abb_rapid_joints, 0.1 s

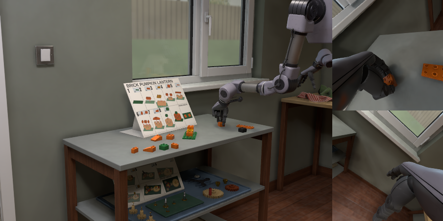R joints -41 68 124 17 -40 54, 364 -428 198, 0 0 -100, 100 0 0, 96, tips 15 -12 123, 26 105 124, 5 106 125, -16 106 122, -40 102 103. L joints 8 -2 80 17 -55 -34, 508 203 22, 0 0 -100, -88 47 0, 25, tips 15 -26 124, 22 -67 125, 5 -67 125, -11 -40 60, -27 -38 55. Torso joints 657. Base. Camera -871 1781 477, 75 -63 -18, -64 -77 0
T_ROB_R: MoveAbsJ [-41.1,67.6,123.7,17.5,-39.6,53.6], vmax, fine, tool0;
T_ROB_R: g_MoveTo 96.0;
T_ROB_R: Set_thumb [15.0,-12.0,123.1];
T_ROB_R: Set_index [25.9,105.4,124.4];
T_ROB_R: Set_middle [5.0,106.3,125.3];
T_ROB_R: Set_ring [-16.1,106.2,121.7];
T_ROB_R: Set_little [-39.7,102.0,103.2];
T_ROB_L: MoveAbsJ [7.6,-2.3,79.8,17.4,-55.1,-34.0], vmax, fine, tool0;
T_ROB_L: g_MoveTo 25.5;
T_ROB_L: Set_thumb [14.6,-26.5,124.1];
T_ROB_L: Set_index [22.3,-67.1,125.1];
T_ROB_L: Set_middle [5.0,-66.7,125.0];
T_ROB_L: Set_ring [-11.4,-40.2,59.6];
T_ROB_L: Set_little [-27.1,-37.6,54.6];
Set_torso [656.7];
Set_base [0.0,0.0,0.0];

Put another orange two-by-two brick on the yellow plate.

T_ROB_R: MoveAbsJ [-41.0,67.4,123.7,17.5,-39.7,53.3], vmax, fine, tool0;
T_ROB_L: MoveAbsJ [6.3,-1.6,85.7,16.2,-59.0,-30.6], vmax, fine, tool0;
T_ROB_L: g_MoveTo 10.5;
T_ROB_L: Set_thumb [17.6,-51.5,115.5];
T_ROB_L: Set_index [21.3,-54.6,121.1];
T_ROB_L: Set_middle [5.0,-53.3,120.1];
T_ROB_L: Set_ring [-11.4,-41.1,57.6];
T_ROB_L: Set_little [-27.1,-38.1,53.3];
Set_base [-0.1,-0.1,0.0];
